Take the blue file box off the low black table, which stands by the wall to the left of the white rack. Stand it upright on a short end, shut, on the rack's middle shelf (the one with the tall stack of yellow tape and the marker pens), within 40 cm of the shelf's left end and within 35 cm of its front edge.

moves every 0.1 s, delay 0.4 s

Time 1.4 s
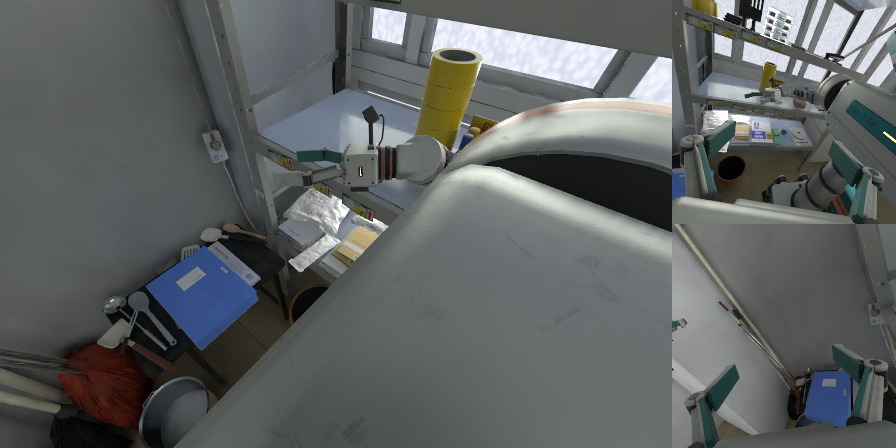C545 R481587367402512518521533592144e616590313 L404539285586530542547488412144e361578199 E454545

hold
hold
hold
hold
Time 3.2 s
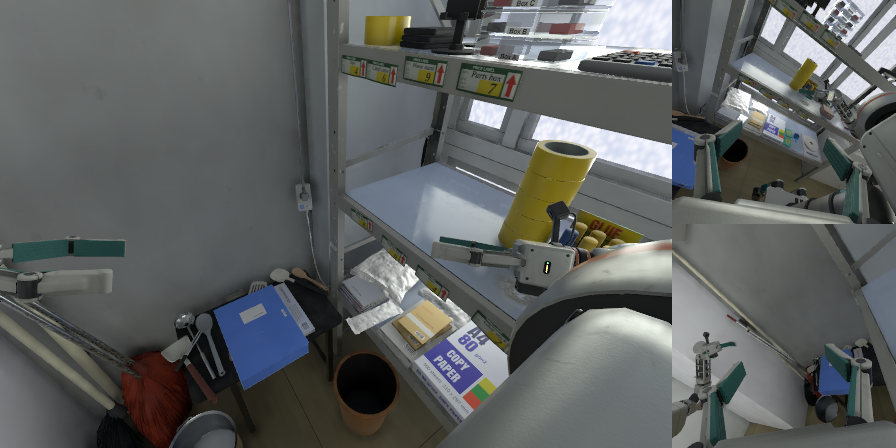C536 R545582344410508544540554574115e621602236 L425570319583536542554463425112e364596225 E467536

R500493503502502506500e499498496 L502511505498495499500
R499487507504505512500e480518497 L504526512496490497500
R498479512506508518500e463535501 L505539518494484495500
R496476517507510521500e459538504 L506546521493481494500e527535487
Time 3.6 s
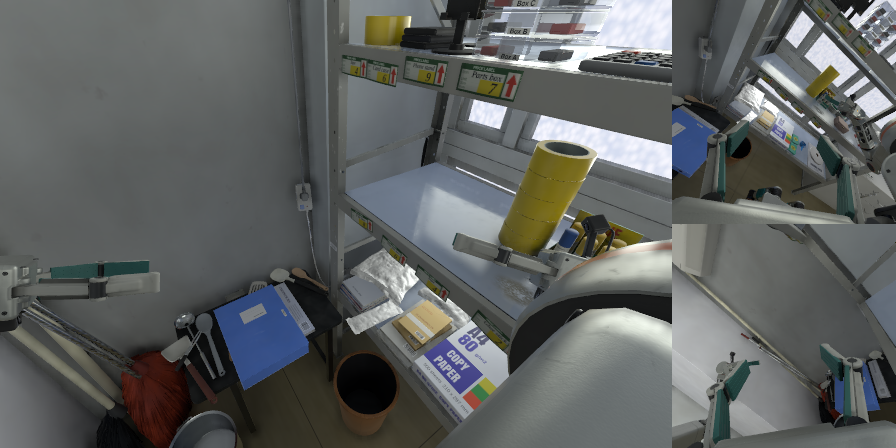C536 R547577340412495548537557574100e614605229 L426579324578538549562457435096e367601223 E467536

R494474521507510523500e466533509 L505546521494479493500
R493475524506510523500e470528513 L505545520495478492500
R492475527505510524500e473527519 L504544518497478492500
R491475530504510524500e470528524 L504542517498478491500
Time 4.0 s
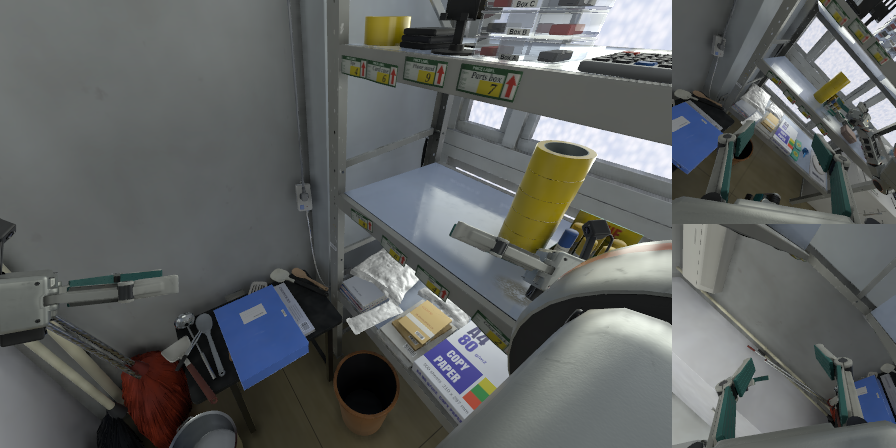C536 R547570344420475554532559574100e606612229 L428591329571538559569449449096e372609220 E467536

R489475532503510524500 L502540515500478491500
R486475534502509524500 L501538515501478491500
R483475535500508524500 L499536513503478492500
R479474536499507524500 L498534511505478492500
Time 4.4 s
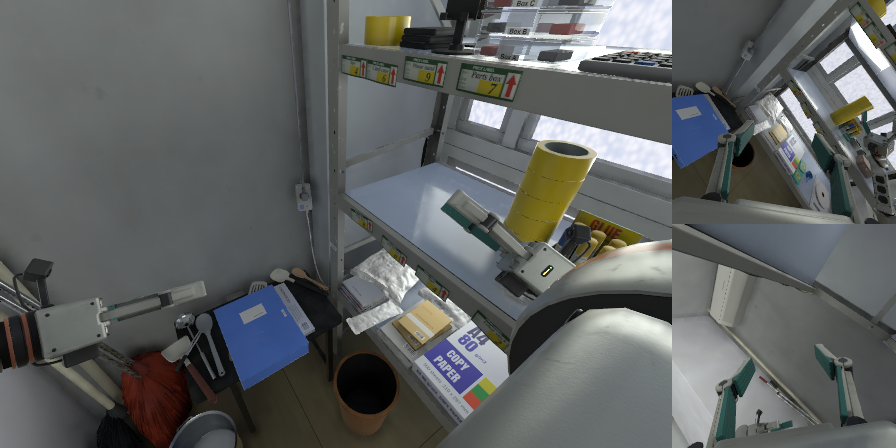C536 R544562354436452560524561575100e597622235 L429605335558534574574440469096e384621214 E467536

R475474537496507523500 L496533509506478492500
R469473538495506523500 L496532507507478492500
R462475537492505521500 L494533506508478493500
R455478536490503519500 L495535504509478494500
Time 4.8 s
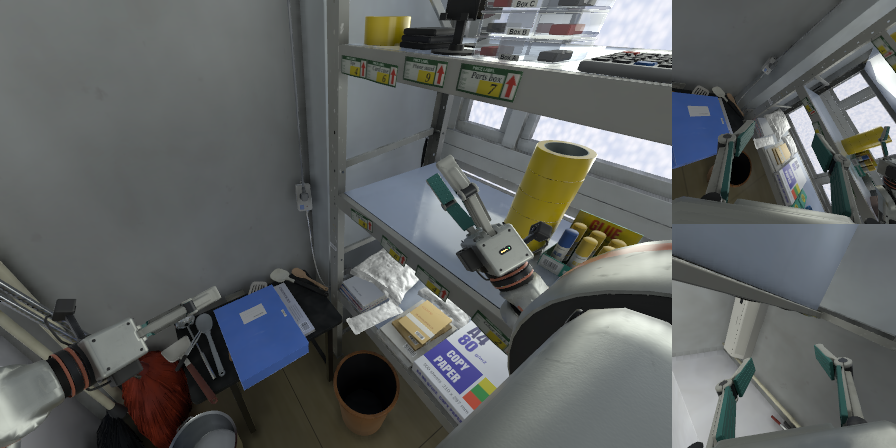C536 R539555364454438563514565574100e581633247 L429615339544527586574434483096e400631206 E467536

R448484534487502514500 L496540501509479493500
R442491531485500509500 L500545499509481492500
R437499527483499503500 L504550497509485490500
R433506523482498497500e486494553 L508552496508489488500
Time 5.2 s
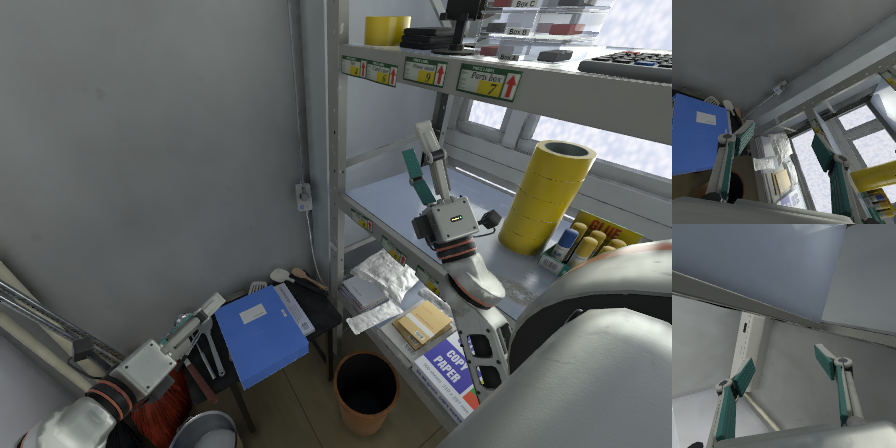C536 R528546376475433570501572569100e564639264 L427626342524517596570429495096e422638198 E467536

R431511518483498492500e484492549 L508552495506493486500
R429514514483497488500e482490546 L507551494504497484500
R431515510485497484500e482488544 L503548493502500483500
R434516508486496481500e480486542 L500544493501502483500
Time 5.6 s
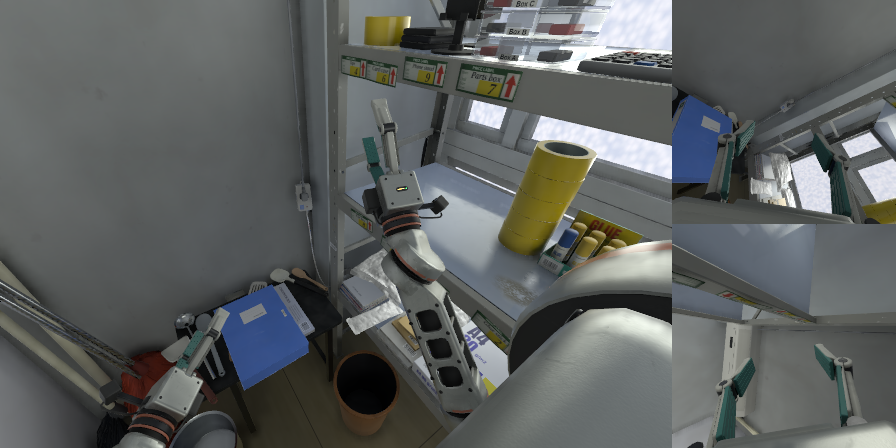C536 R508544386480444581495583556100e557638282 L429641341507505600563422499096e432639192 E467536

R437515506488496479500e479485539 L496539493500504482500
R441514505489495478500 L494534494500505481500
R445512505490496477500 L489531495499506480500
R450510508491496476500 L486530496498506479500
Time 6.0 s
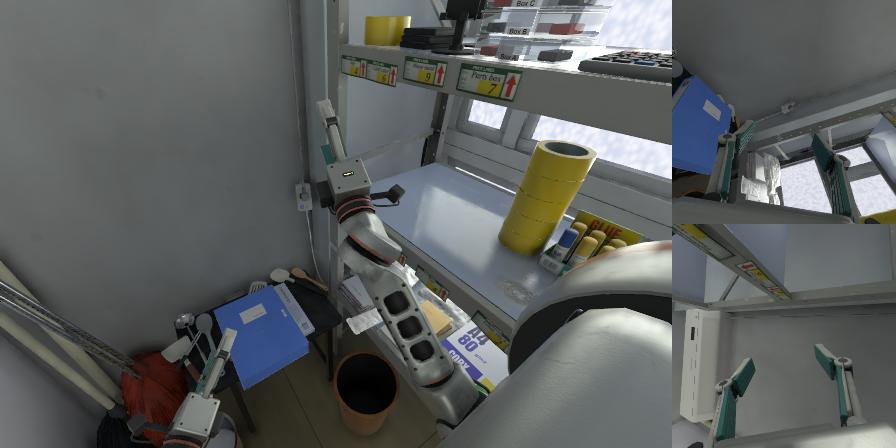C536 R486548390471463588507591541100e550634296 L431657339506500600547412498096e411636194 E467536

R457505512492496477500 L483527498497505480500
R466500517493496479500 L482523499496504481500
R476496520494497484500 L483518501496503484500
R485493521495498488500 L485513501496502488500
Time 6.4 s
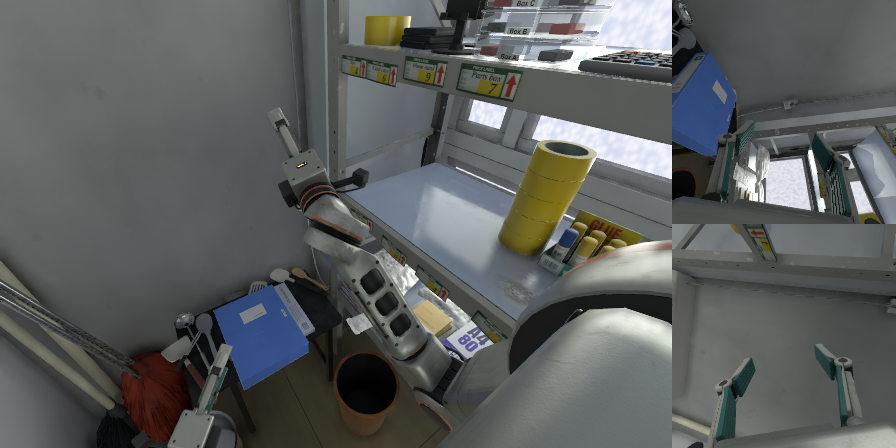C536 R467553392460482590529591530100e541629308 L428668337511499599526404496096e398631200 E467536

R492493517 L490508500497502492500
L495504500
hold
hold
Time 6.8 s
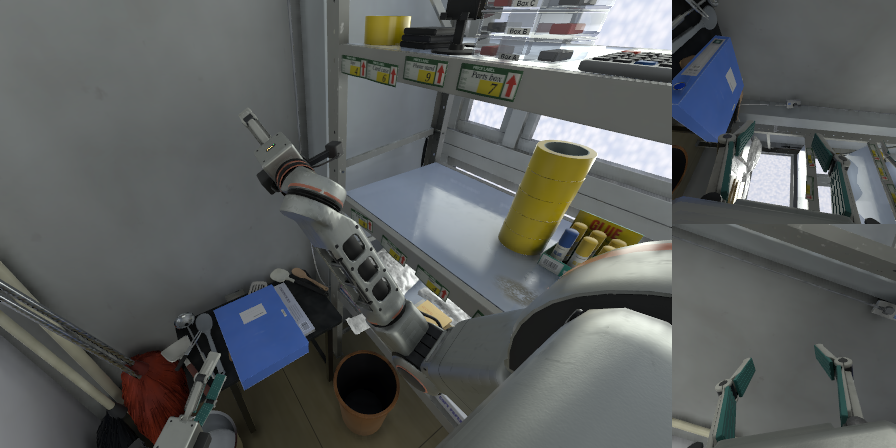C536 R458552398455497589546585525100e534621319 L423674337515500599507400499096e392628205 E467536

hold
hold
R500501500 L500502500
R501505500e502503502 L500505500e500504501
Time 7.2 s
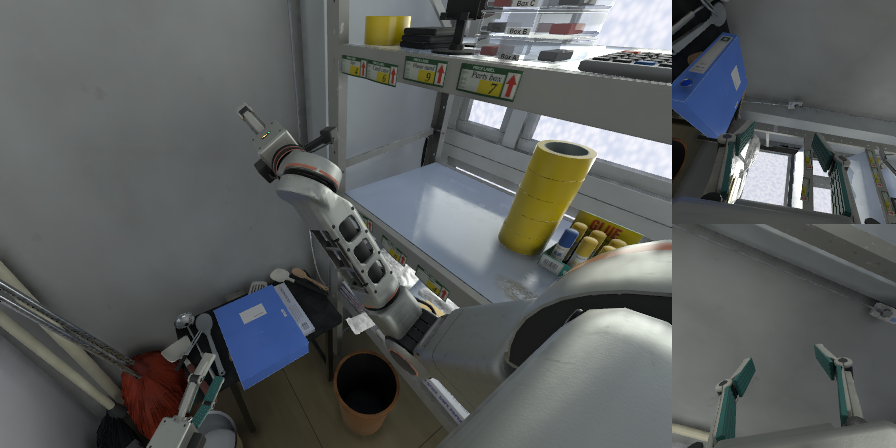C536 R457551401455500589548584524100e532618321 L421676337516501599504400501096e391627206 E467536

R500511500e504508504 L500511500e499509502
R500517501e506514505 L500517501e497515503
R500524501e506520505 L500523500e497520504
R500529500e507524504 L500529500e498523505
R499535500e508528503 L500534499e500526506
R500535500e507528503 L500534500e500527505
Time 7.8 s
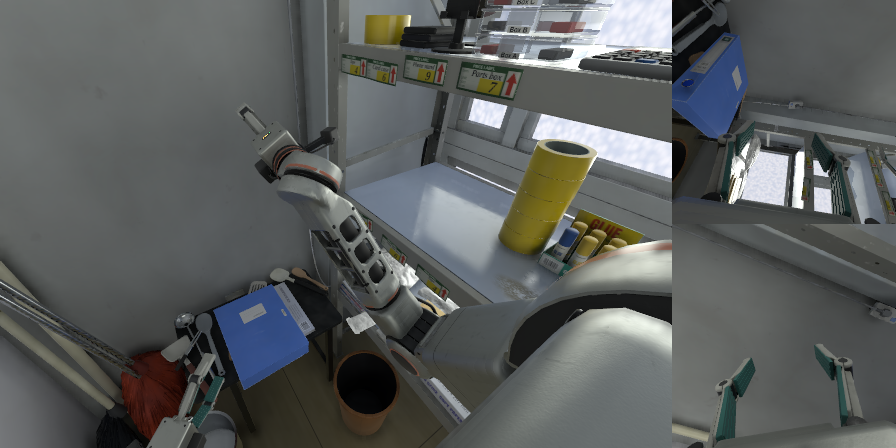C536 R457551401455500589548584524100e534619322 L421676338516501599504400501096e390628207 E467536

R500533501499500499500e504528503 L501532499e499528503
R500531501e502528504 L501531499e498528502
R499530501e501528504 L501531498499500499500e497528501
R499530501e500529504 L501529499e496528500
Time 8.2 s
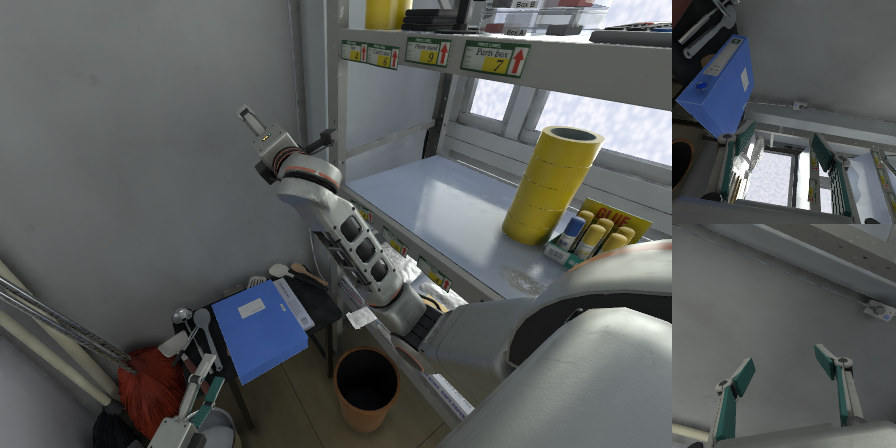C536 R457553401455500589548584524100e536618323 L421678337516501599504400500096e390626209 E467536

R499530501e500530504 L500529499e496529500
R499531501e500530504 L501530499e496530500
R499530500e499531505 L501530499e496530500
R500530501499500500500e498531505 L501530499e495531500
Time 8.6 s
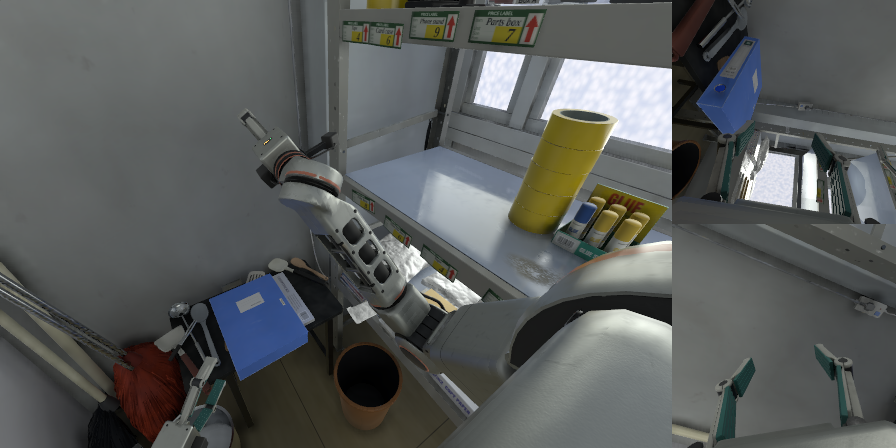C536 R457554400455501589549584524100e538618323 L422679336516502599503400501096e390626208 E467536

R500531501e498532505 L500530499499500500500e495531500
R500529501e497531506 L500529499e494530499
R500529501e497532506 L501528499e494530499
R500529500500500499500e496532506 L501529499e494531500
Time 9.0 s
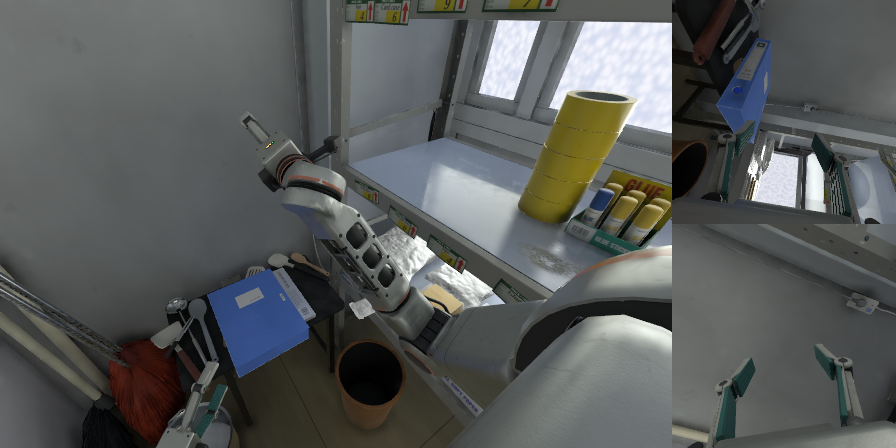C536 R459555398455501589549584524100e539620322 L424679333516502599503400501096e390628205 E467536

R499529500e495533506 L501529499e494531500
R499528500e494533507 L500528499e493531500
R500527500e494533507 L500527500e493531500
R500525500e493533508 L500526500e492531500
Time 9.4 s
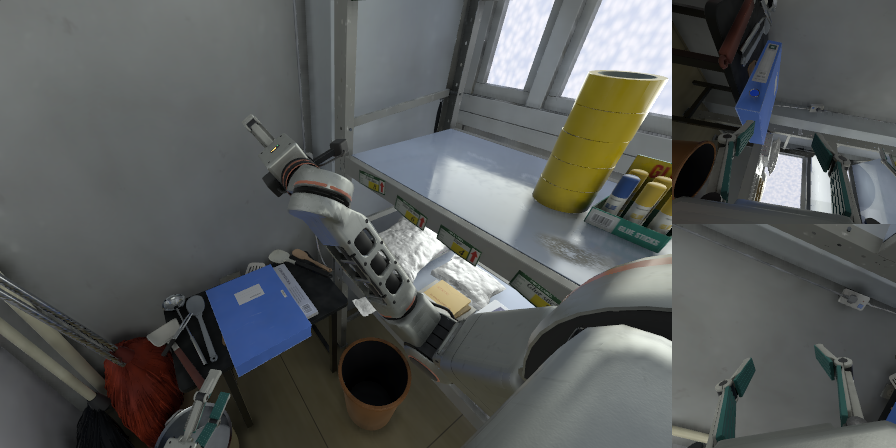C536 R462555393455502589549584523100e541621319 L427679328516503599503400502096e391628201 E467536

R501524500e492533509 L499524501e492530501
R500520499501500501500e490532510 L498521502501500500500e490530500
R501514499e487529512 L498515502e490528499
R501507498e489521510 L498508503502500501500e491521500
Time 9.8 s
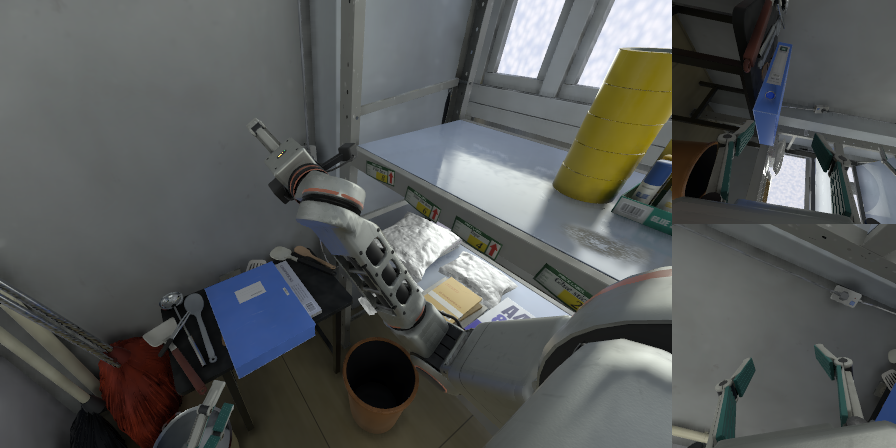C536 R466555387455503589550584523100e543622315 L432679321516503599503400503096e393629194 E467536

R501500498501500501500e493510508 L498501503e494511501
R501497498e498503504 L498498502
Re501501501
R500502501500500500500 L501502500
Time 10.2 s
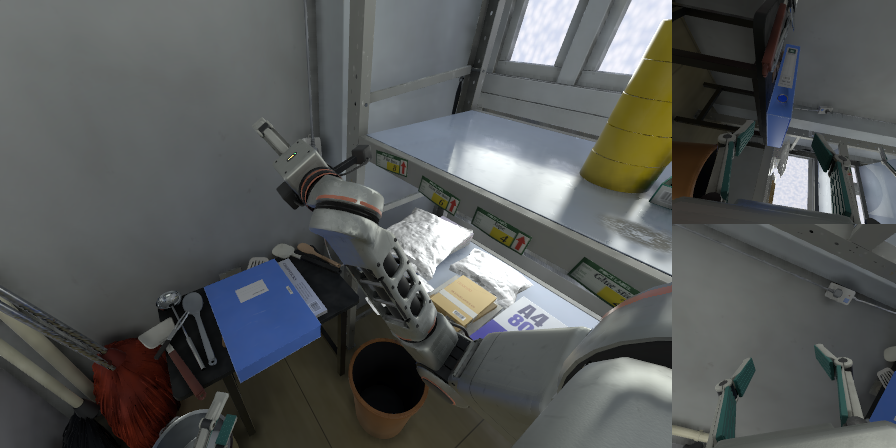C536 R471551378455502589549584523100e545621310 L436675314516502599503400502096e395627186 E467536

R500503501
hold
hold
L502504514500500499500
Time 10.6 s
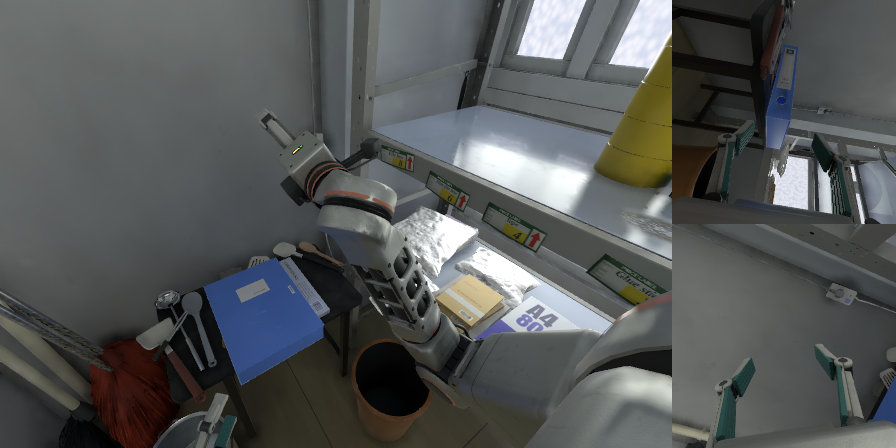C536 R472548377455500589548584524100e544620311 L436673314516501599504400500096e395627185 E467536

L505506530
L508506549500500498500
L509505557500500498500
L509503556500500498500
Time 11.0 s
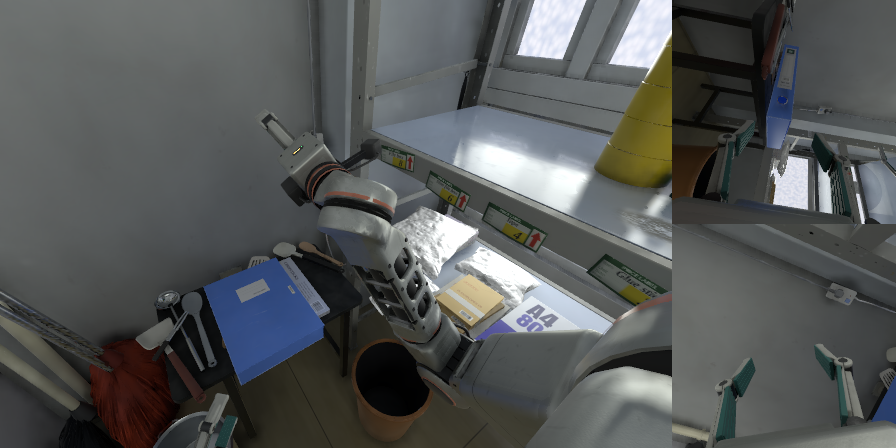C536 R472548377455500589548584524100e545620311 L436673314516501599504400501096e395627186 E467536

L508502548499500498492
L506501537
L504501527
L502501516
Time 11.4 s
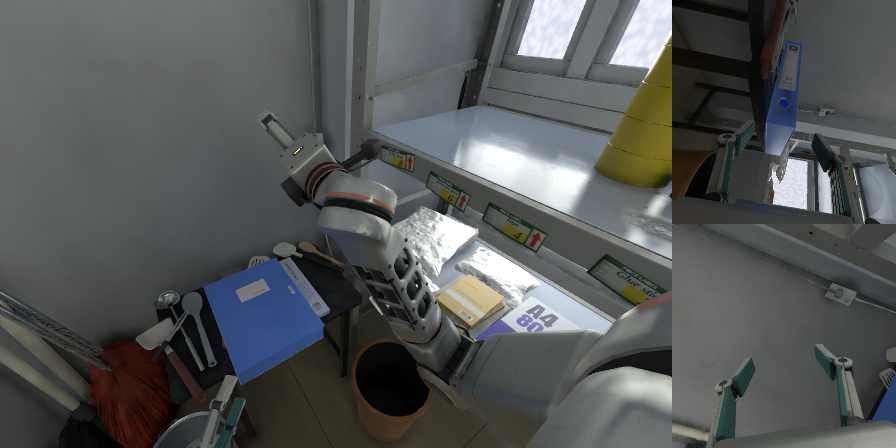C536 R472548377455500589548584524100e545620311 L439675329516500599501400499096e402628202 E467536

hold
L500501502
L500500501500500500460
L500500500500500500460
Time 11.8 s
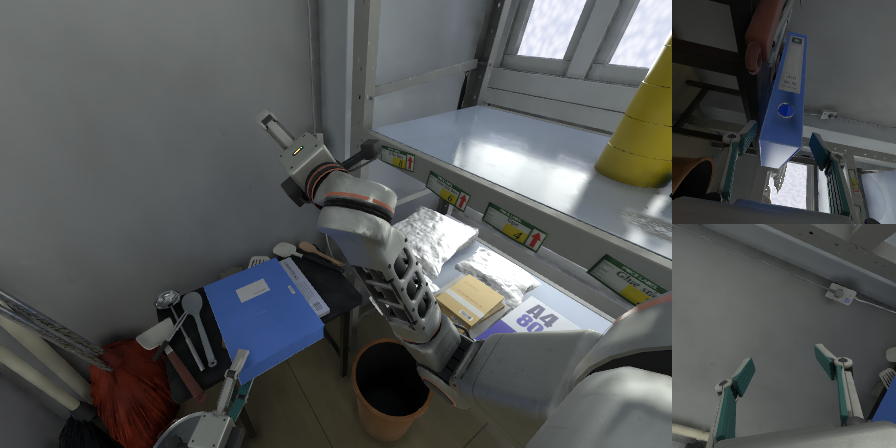C536 R472548377455500589548584524100e545620311 L441675342516500599500400500088e406626213 E467536

L500500500500500500472
hold
hold
hold
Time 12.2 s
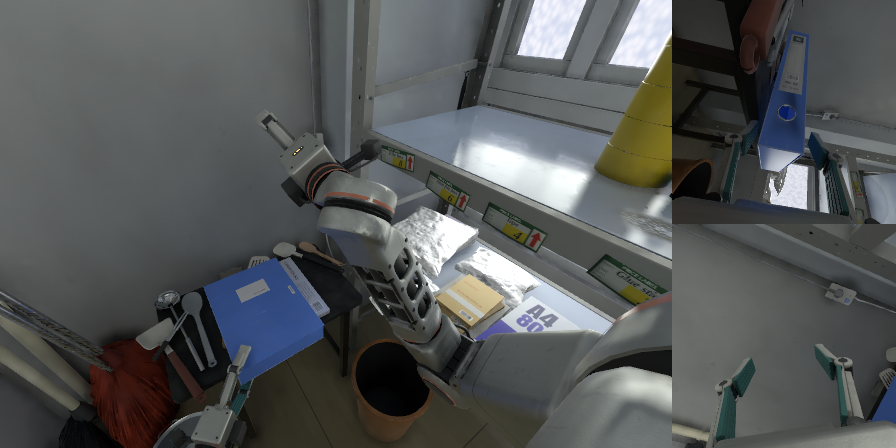C536 R472548377455500589548584524100e545620311 L441675343516500599500400500062e407626213 E467536

hold
hold
R498502496501500498500 L500492500501499500500
R496504491502500496500 L500484500502498501500
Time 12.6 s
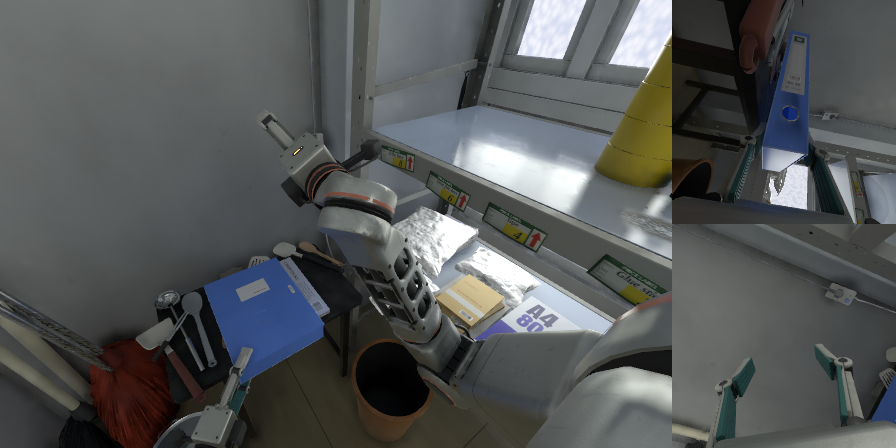C536 R472548377455500589548584524100e545620311 L441675342516500599500400500054e407626213 E467536

R493506484503501493500 L499474499504496504500
R491507480504501492500 L497468498507494508500
R490509477505501490500 L496467497510490512500
R490509476505500490500 L495467497512488514500
R490509476505500490500 L496470497512487516500
R489509475505500490500 L495474497512486517500
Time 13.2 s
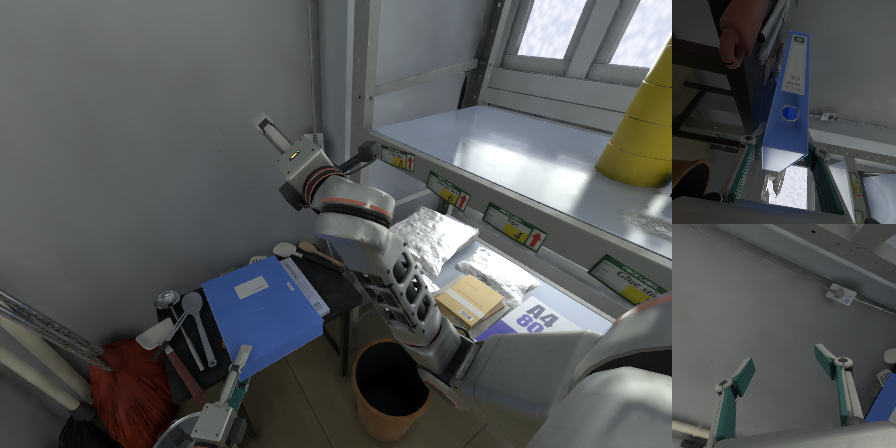C536 R471550374455500589552581526100e544621310 L441670343514500599502400499054e406627209 E467536

R489509475505501490500 L496476497511486518500
R490509475505501489500 L497477497511486518500
R490509475505501489500 L497477497510486518500
R490509475505501489500 L497477497510486518500
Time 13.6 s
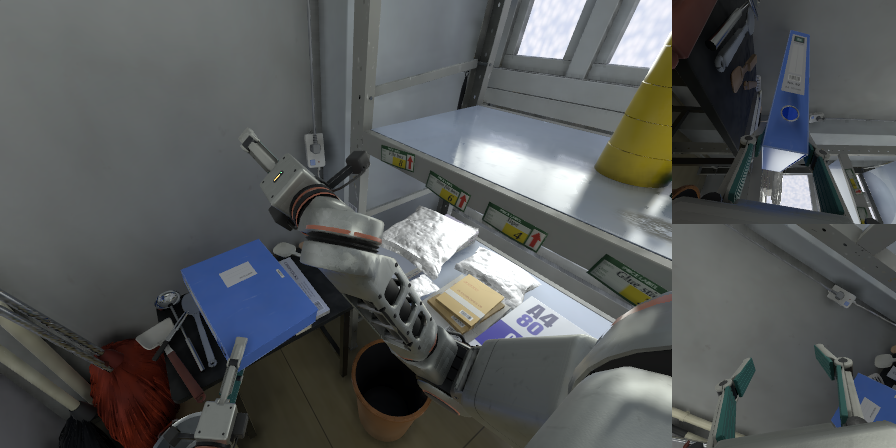C536 R467552366456500590561573530100e543622308 L439660342501489599519402489054e412631205 E467536

R490509475505501490500 L499477497509486518500
R490509475505500490500 L499476497509486519500
R490509474505500490500 L500475497509485519500
R490509474505500490500 L500475496508485519500
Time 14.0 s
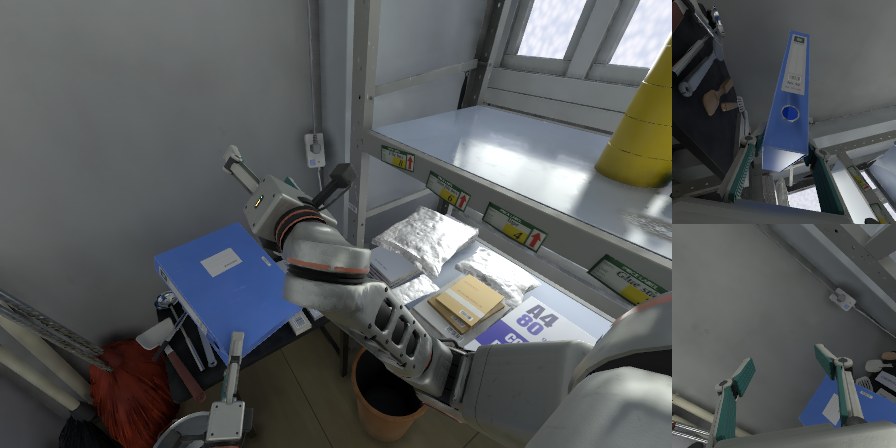C536 R464555358457500590570563533100e541623305 L438652341489477597541410483054e420633205 E467536

R490508474505501490500 L500474496508485519500
R490508474505501490500 L500473496507486519500
R490508474505501490500 L500472496507485519500
R491509474505500490500 L501471496507485519500
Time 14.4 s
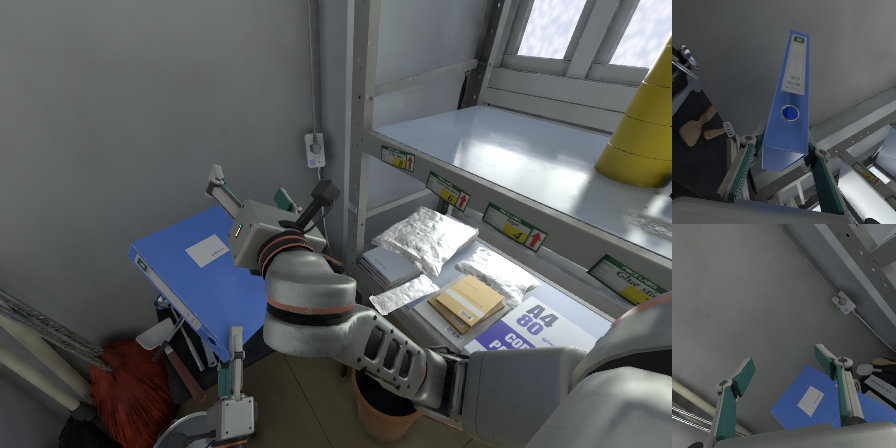C536 R460559349458500591578551536100e539624303 L438643340478462590564425484054e427633208 E467536

R491509473505500489500 L502470495507485518500e506496513
R491508473505500490500 L501469495506485518500e499494514
R490508473505501490500 L501468495506484518500e495494515
R490508473505501490500 L502467495506484519500e494493515
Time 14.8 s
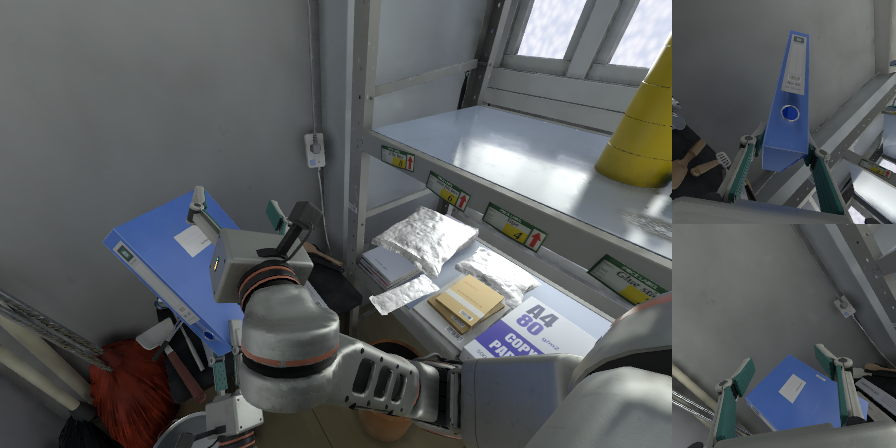C536 R457561341458500591583541538100e536625300 L438635338473452584579439490054e431633211 E467536

R491508473504501490500 L502467495506484519500e494493515
R491508473504501489500 L502466494506484519500e494493514
R491508473505501490500 L502465493507484518500e493492514
R491508473505501490500 L502466493507484518500
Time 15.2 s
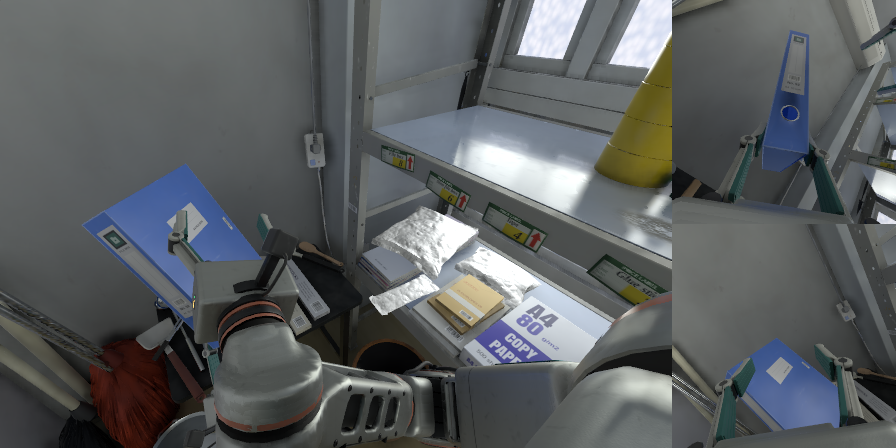C536 R454564332459499591587529540100e533626297 L438625337470441575590457502054e431631215 E467536

R491509473505501490500 L501466493508484518500
R491508473504500490500 L501466492508485518500e492493512
R492507474504500490500 L501468492508486516500e492493511
R491506479504500491500 L501473492507488514500e492494509
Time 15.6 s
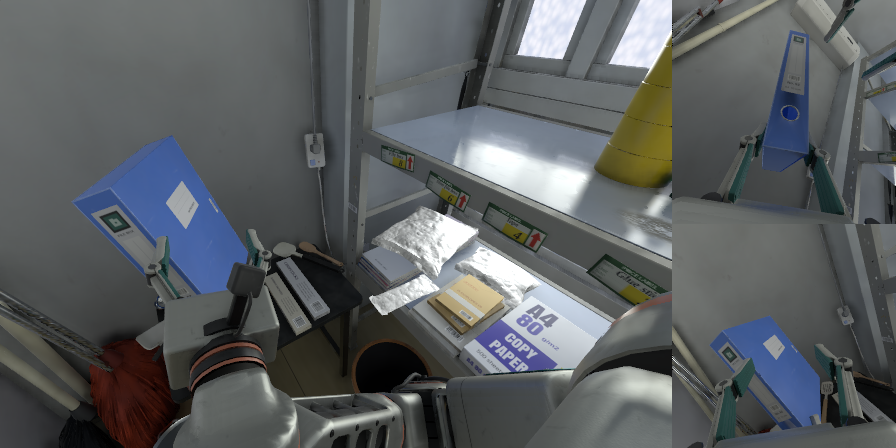C536 R451567323460499592590516540100e530626293 L439615335471430565596476517054e429629220 E467536

R488501500 L501479494506490511500e495495507
R484496522 L501484495505493508500e496496505
R480492541 L500490498503496505500e498497503
R479491548 L500495499e499498502
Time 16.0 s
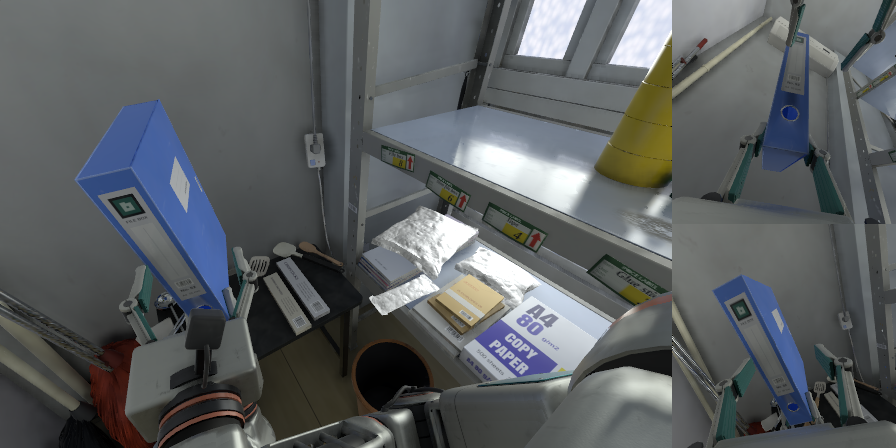C536 R448569314460499592592503540100e526626288 L439603332476418553594494534054e427627223 E467536

R481491544
R485493536
R491495522 L500500500
R496497511
